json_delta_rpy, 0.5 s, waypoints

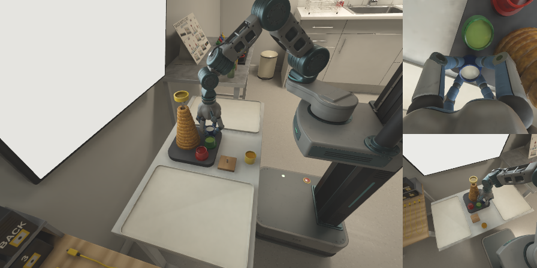R 536 80 53, 0 0 -100, 95 -33 0, 41, tips 0 -29 157, 30 0 157, 0 31 157, -30 0 157. Base. Camera 351 716 632, 25 -69 -67, -96 -29 -6

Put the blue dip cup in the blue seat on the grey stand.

{"arm": {"position": {"x": -0.1, "y": -0.1, "z": 0.3}, "rotation": {"roll": 0.0, "pitch": -0.1, "yaw": 0.0}, "grip": 0.32, "thumb": {"thumb_x": 0.0, "thumb_y": -6.1, "thumb_z": 0.6}, "index": {"index_x": 6.1, "index_y": 0.0, "index_z": 0.4}, "middle": {"middle_x": 0.0, "middle_y": 6.1, "middle_z": 0.4}, "ring": {"ring_x": -6.1, "ring_y": 0.0, "ring_z": 0.3}}, "base": {"forward": 0.1, "left": 0.0, "turn_left": 0.0}}
